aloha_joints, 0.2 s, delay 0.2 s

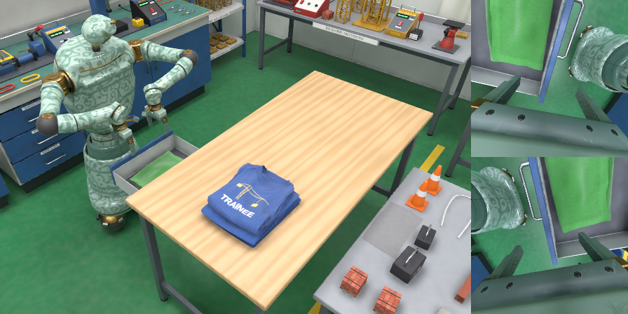R joints 105 42 -102 124 112 -96 21, 427 -153 824, 1 0 -100, 100 1 1, 110. L joints 106 24 -103 115 114 -94 30, 427 61 824, 0 0 -100, -100 -2 0, 110. Torso joints 212. Base. Camera 1802 -960 2033, -49 58 -65, 77 64 -1
[1.847, 0.423, -1.792, 2.009, 1.996, -1.633, 0.524, 1.00, 1.829, 0.733, -1.783, 2.157, 1.963, -1.672, 0.359, 1.00, 0.212, 0.000, 0.000, 0.000]

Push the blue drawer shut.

[1.847, 0.423, -1.792, 2.007, 1.997, -1.634, 0.522, 1.00, 1.827, 0.732, -1.782, 2.154, 1.962, -1.671, 0.357, 1.00, 0.211, -0.033, 0.000, 0.000]
